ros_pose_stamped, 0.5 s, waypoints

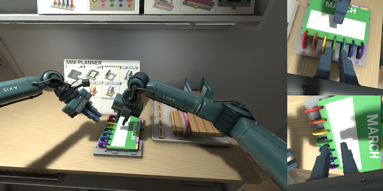R 494 50 98, 9 39 -92, -15 -90 -40, 21. L 505 145 120, -9 -59 -80, -99 17 -2, 15. Base. Head -6 35. Camera 117 -9 490, 81 -9 -57, -11 -99 0
right_pose: {position: {x: 0.4944, y: 0.0499, z: 0.0975}, orientation: {x: -0.976, y: 0.084, z: -0.026, w: 0.201}}
right_gripper: {position: 0.0209}
left_pose: {position: {x: 0.5051, y: 0.1451, z: 0.1195}, orientation: {x: 0.611, y: -0.727, z: 0.207, w: 0.234}}
left_gripper: {position: 0.0150}
base: {forward: 0.0000, left: 0.0000, turn_left: 0.000}
head: {pan: -0.105, tilt: 0.612}

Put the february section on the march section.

right_pose: {position: {x: 0.5005, y: -0.1307, z: 0.1501}, orientation: {x: -0.987, y: 0.087, z: -0.120, w: 0.061}}
right_gripper: {position: 0.0240}
left_pose: {position: {x: 0.5053, y: 0.1450, z: 0.1190}, orientation: {x: 0.612, y: -0.727, z: 0.207, w: 0.234}}
head: {pan: -0.103, tilt: 0.612}
